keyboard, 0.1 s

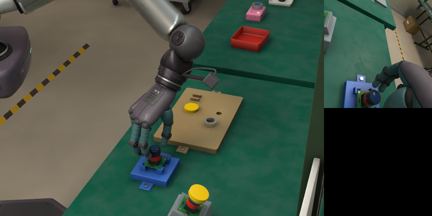R -36 709 947, 0 100 1, -76 1 -66, 36, tips 15 21 124, 24 72 125, 6 72 125, -10 41 65, -22 40 58. Camera 1577, -2 54 84, 100 3 0

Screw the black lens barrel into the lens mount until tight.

> q11
